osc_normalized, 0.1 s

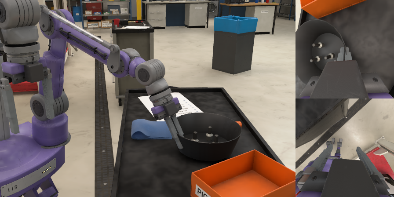R 380 -176 1163, 0 0 -100, 0 -100 0, 80. L 556 193 990, 47 3 -88, -44 -86 -26, 2. Camera 956 -531 1448, -55 76 -35, 81 59 -1

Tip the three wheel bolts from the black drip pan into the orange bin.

[0.000, 0.000, 0.000, 0.000, 0.000, 0.000, -1.00, -0.003, 0.000, 0.095, 0.000, 0.000, 0.000, 1.00]
